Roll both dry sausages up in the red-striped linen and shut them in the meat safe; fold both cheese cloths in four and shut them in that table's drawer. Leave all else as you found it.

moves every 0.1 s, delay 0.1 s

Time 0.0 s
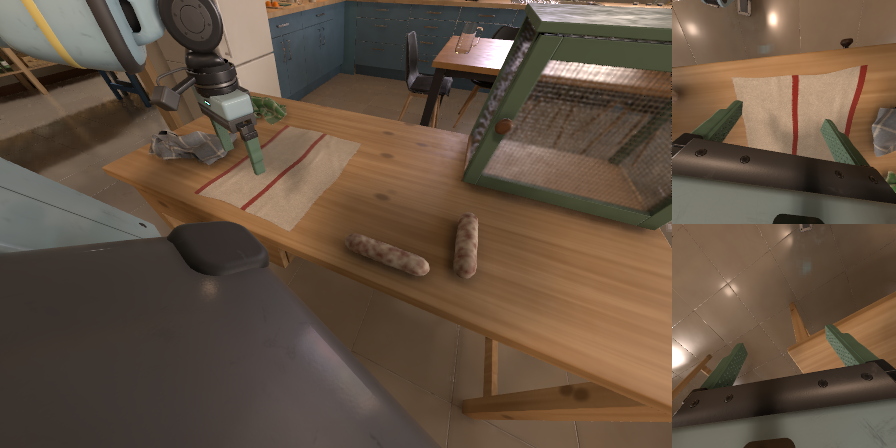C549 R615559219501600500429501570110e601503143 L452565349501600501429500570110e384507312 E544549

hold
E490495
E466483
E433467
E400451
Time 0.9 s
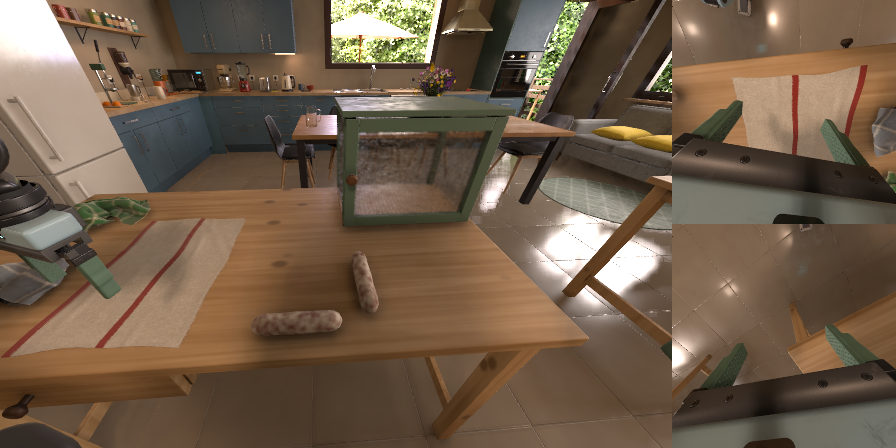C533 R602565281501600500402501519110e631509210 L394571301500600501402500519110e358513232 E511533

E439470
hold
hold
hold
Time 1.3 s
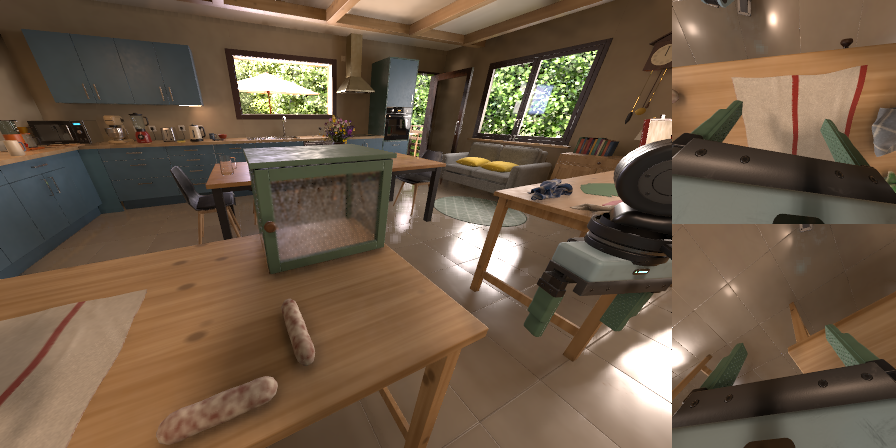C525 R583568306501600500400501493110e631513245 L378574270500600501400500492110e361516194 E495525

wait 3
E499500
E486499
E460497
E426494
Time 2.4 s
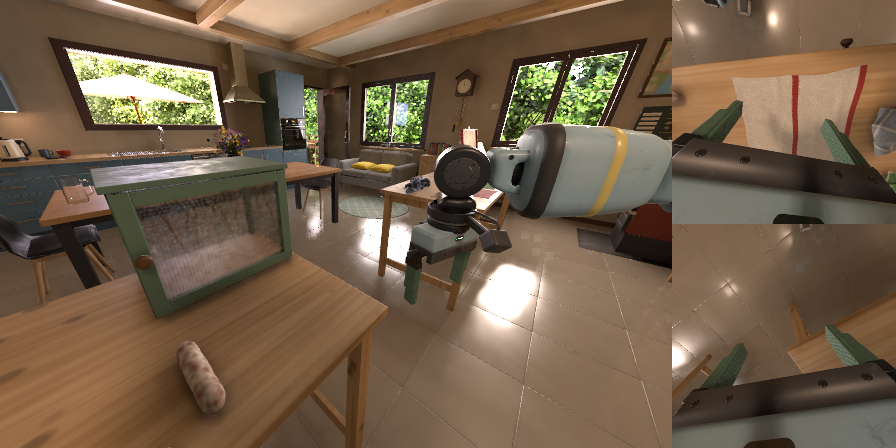C523 R536569336500600500415501447110e607514305 L371575208499600501415500447110e392517133 E468523

E378490
E406492
E442495
hold
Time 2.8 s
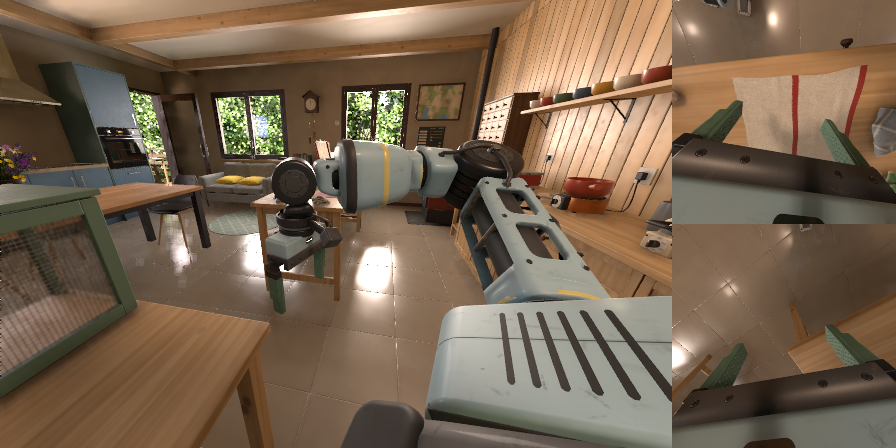C520 R478570340500600501452501413110e555515347 L396576149499600501452500412110e450518093 E439520

hold
hold
hold
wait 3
E509501
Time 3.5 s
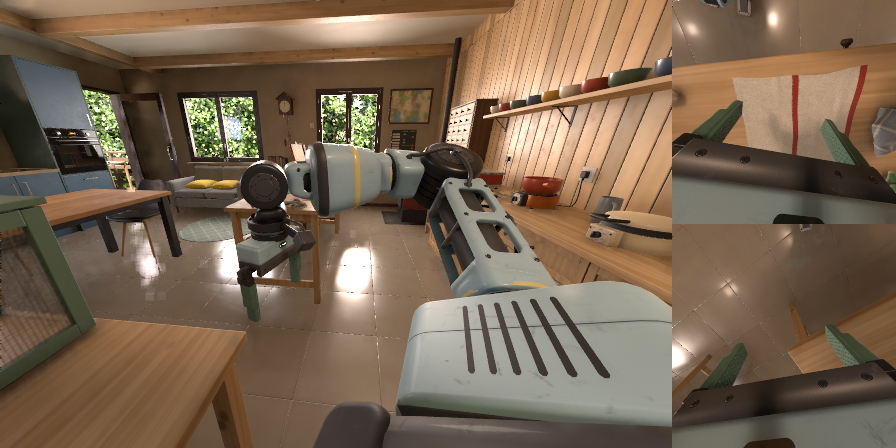C520 R471570339500600501457501410110e547515350 L401576142499600501457500410110e458518090 E435520

E527502
E552504
E578506
E603508
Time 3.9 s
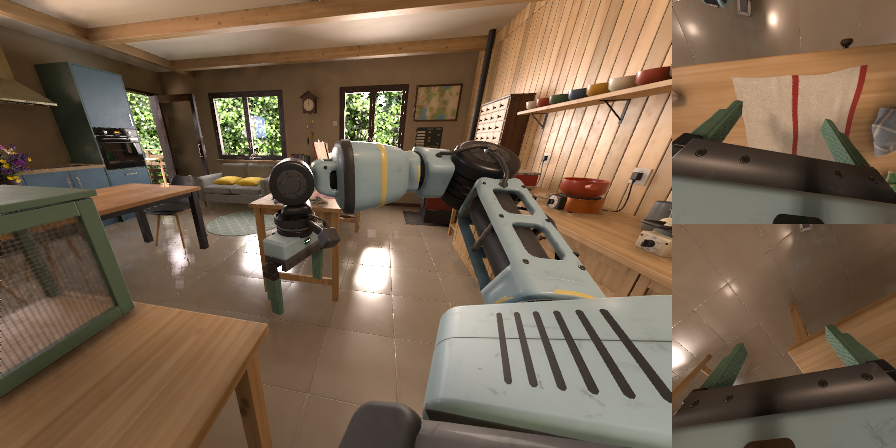C521 R486570342500600501446501416110e563515343 L391576156499600501446500416110e441518097 E443521

E626509
E646511
E661512
E671513
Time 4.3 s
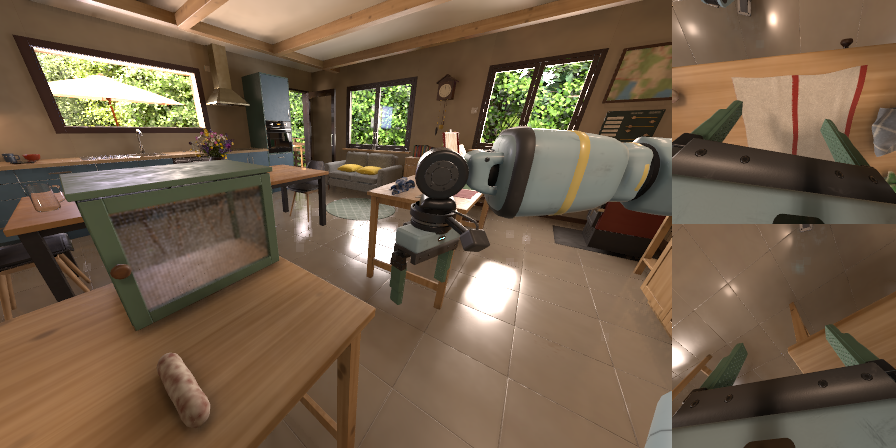C523 R548569331500600500410501456110e615514292 L370575222499600501410500456110e383517146 E474523

E677513
E679513
E675513
E665512
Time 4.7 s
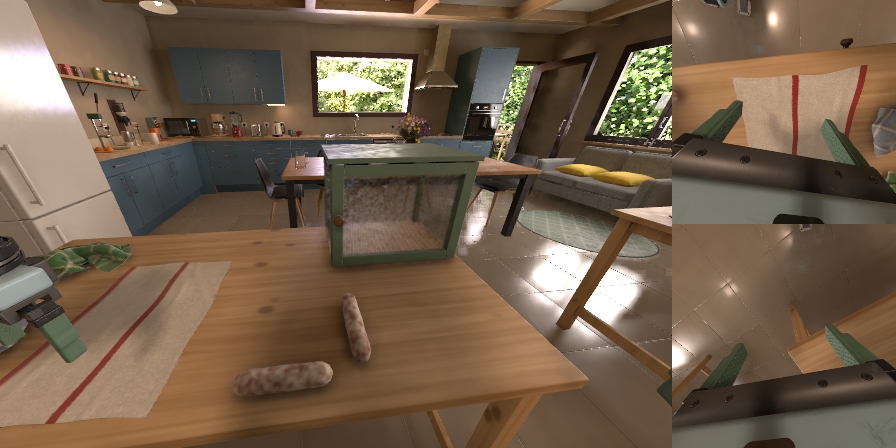C526 R607568268501600500405501531110e629512194 L403574312500600501405500530110e359516248 E517526

E651511
E633510
E612508
E587506
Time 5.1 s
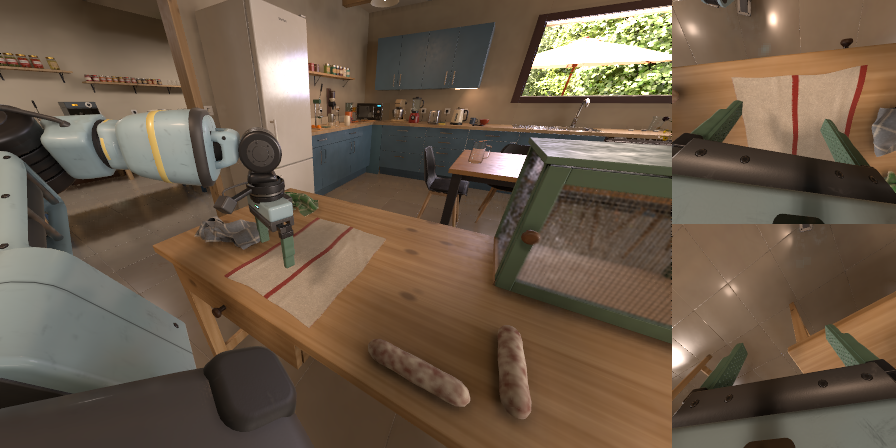C529 R611567194500600500443501582110e583511122 L474572352501600501442500582110e401515328 E555529

E560504
hold
hold
hold
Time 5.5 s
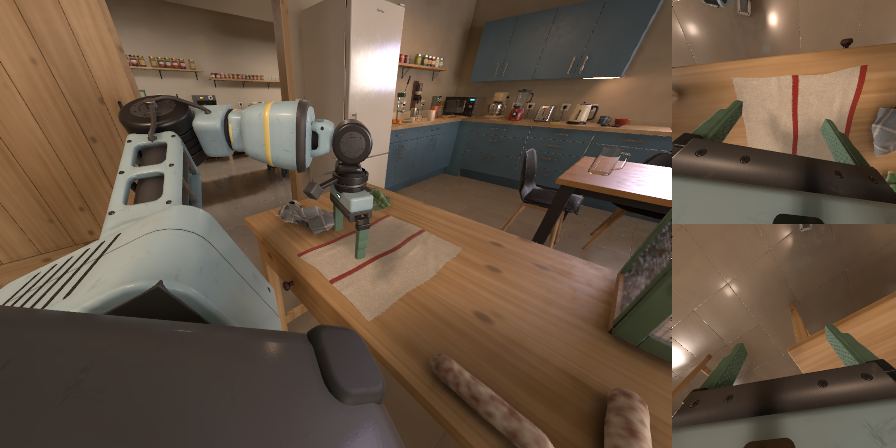C530 R599566167500600499465501594110e554511104 L507572354501600500465500594110e430514349 E569530

hold
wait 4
B500502501
B501506503
B502510505
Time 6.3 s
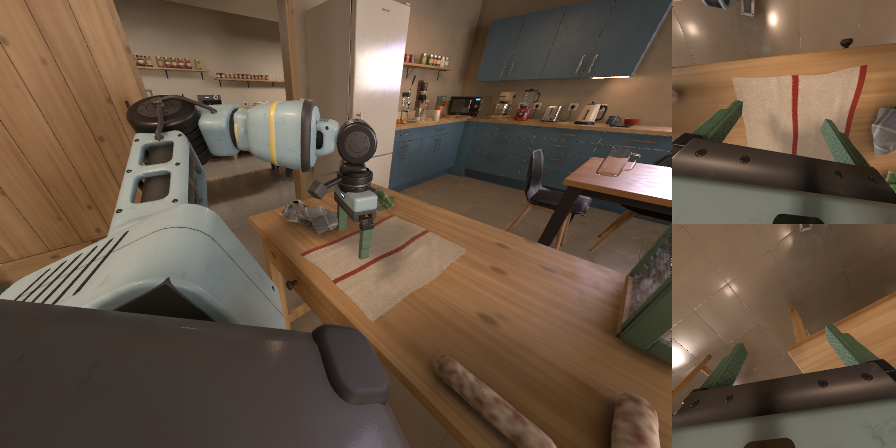C530 R598566166500600500466501594110e553511104 L509572354501600500466500594110e431514350 E570530

B503514507
B503517509
B503520511
B504523513
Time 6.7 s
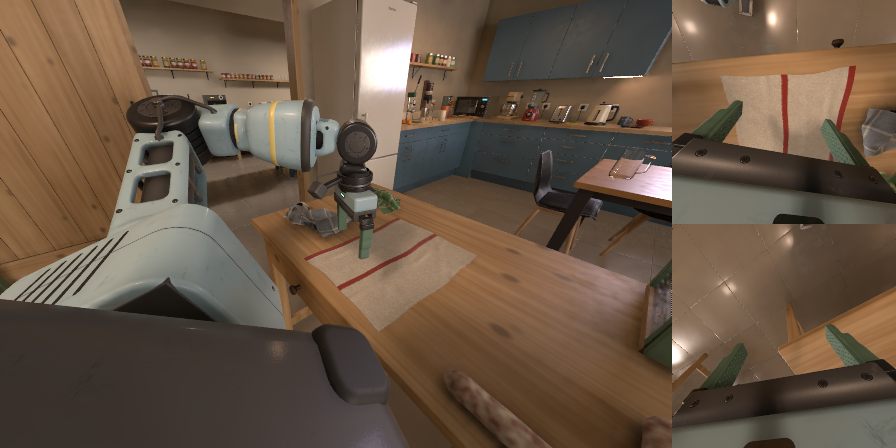C530 R598566166500600500466501594110e553511104 L508572354501600500466500594110e431514350 E570530

B505526515
B505529516
B505532517
B505534518
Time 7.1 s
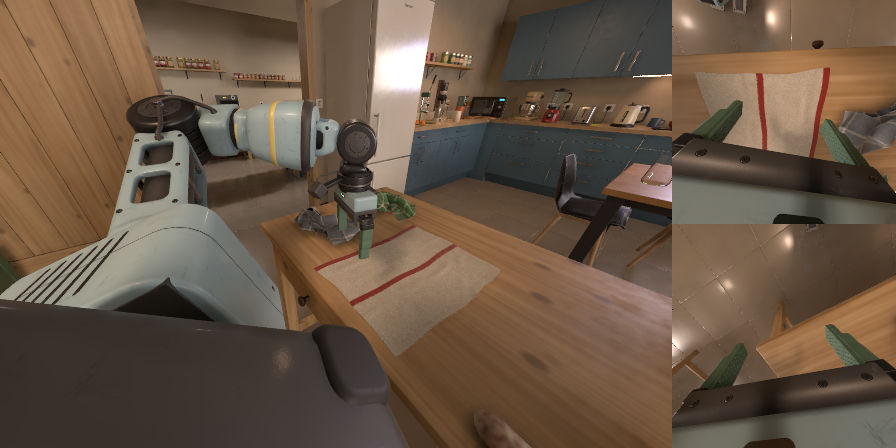C530 R598566166500600499466501594110e553511104 L508572354501600500466500594110e431514350 E570530

B506535519
B506537520
B506538520
B506539521
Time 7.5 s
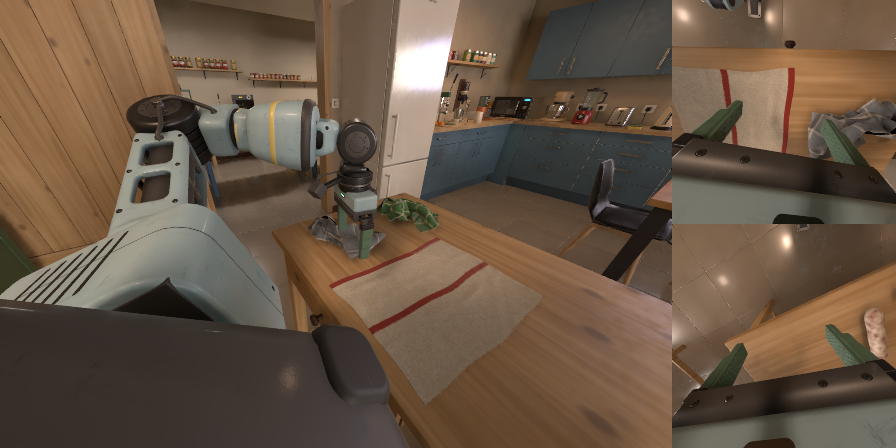C530 R598566166500600499466501594110e553511104 L509572354501600500466500594110e431514350 E570530

B507539521
B507539521
B507539521
B506538521
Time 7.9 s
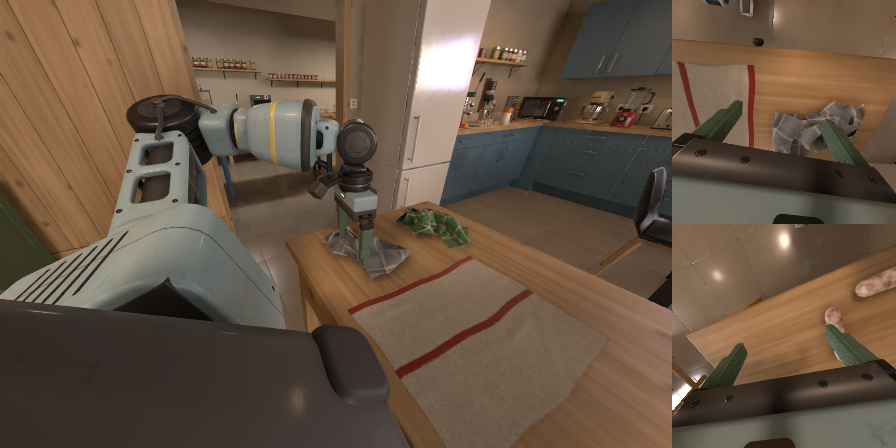C530 R598566166500600499466501594110e553511104 L509572354501600500466500594110e431514350 E570530

B506537520
B506536519
B506534519
B505532518
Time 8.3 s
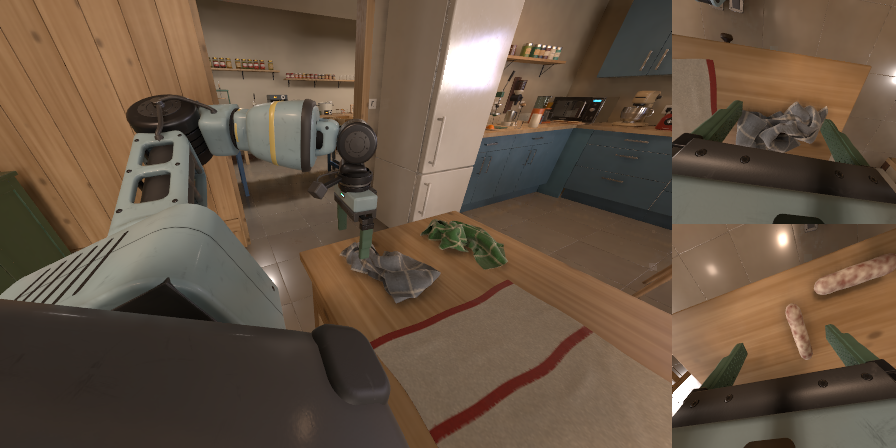C530 R598566166500600499466501594110e553511104 L509572354501600500466500594110e431514350 E570530

B505530516
B504527514
B504524513
B504521512
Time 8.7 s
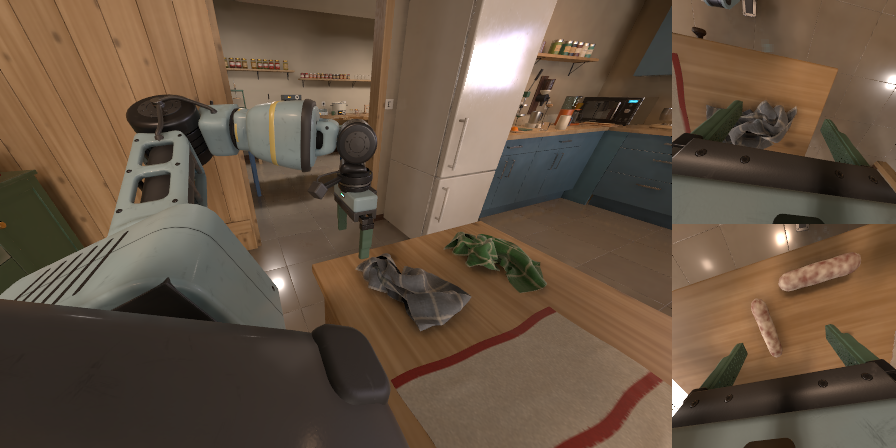C530 R598566166500600499466501594110e553511104 L509572354501600500466500594110e431514350 E570530

B503518510
B502514508
B502511506
B502507504
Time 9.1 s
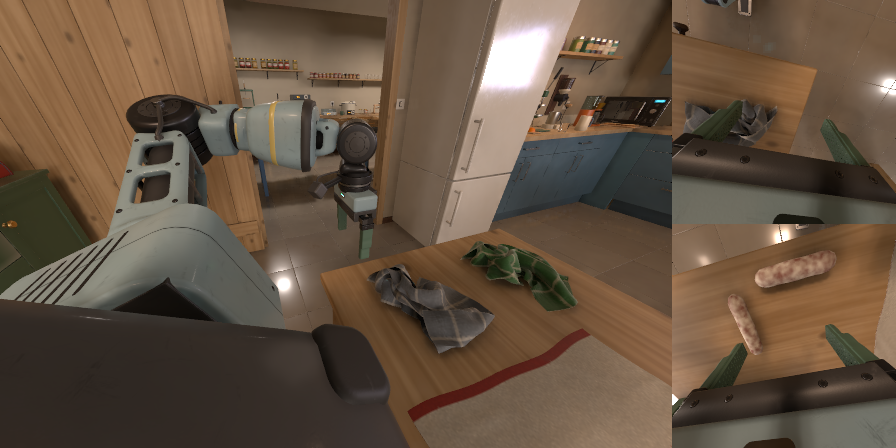C530 R598566166500600499466501594110e553511104 L509572354501600500466500594110e431514350 E570530

B501504502
hold
hold
hold
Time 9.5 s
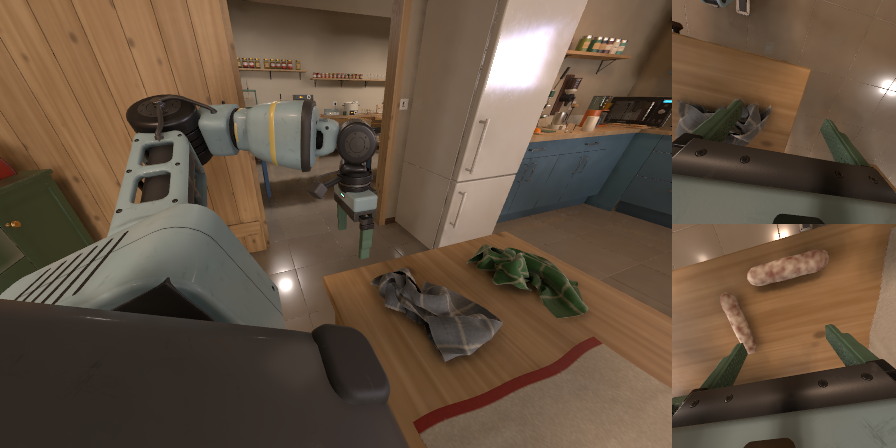C530 R598566166500600499466501594110e553511104 L509572354501600500466500594110e431514350 E570530

hold
hold
hold
E497501
E481506
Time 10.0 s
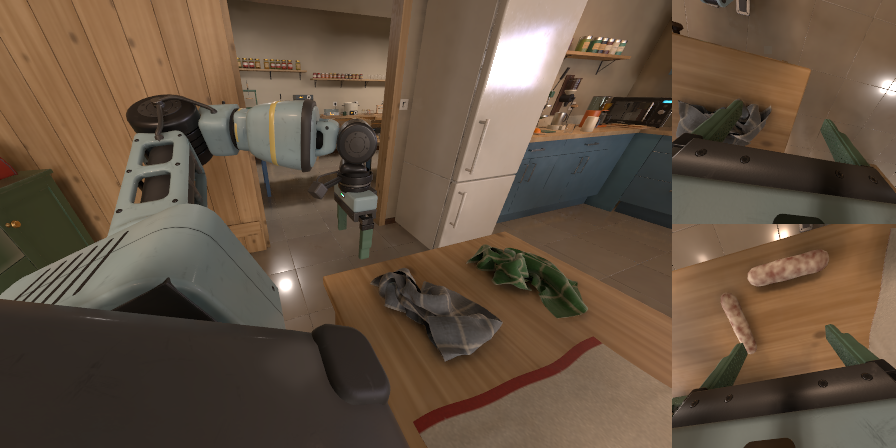C530 R598566166500600499466501594110e553511104 L508572354501600500466500594110e431514350 E570530

E453514
E418523
E387532
E364539
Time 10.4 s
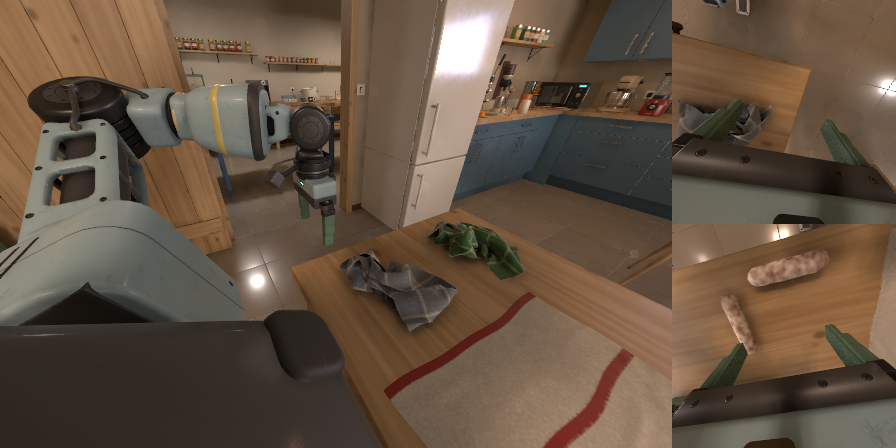C534 R609565190500600500446501584110e578509119 L480571354501600501446500584110e406513333 E557534

E352543
E351543
E362539
E384533
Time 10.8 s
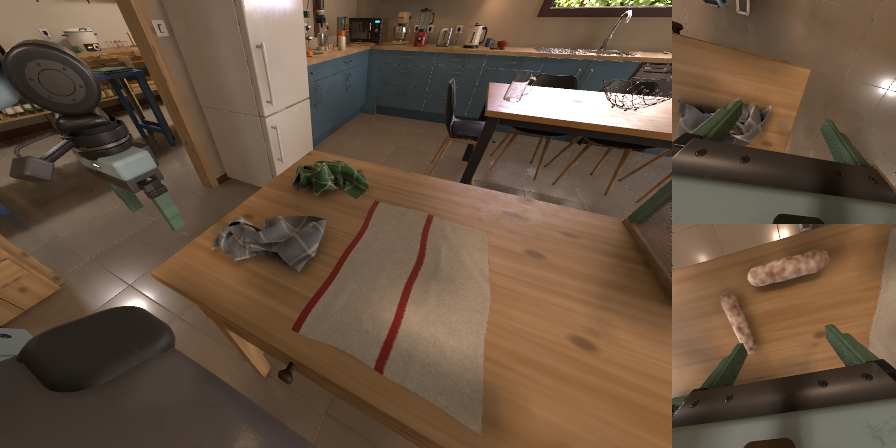C544 R610561263501600500407501537110e626505188 L409567321500600501407500537110e361509260 E522544

E414524
hold
hold
hold
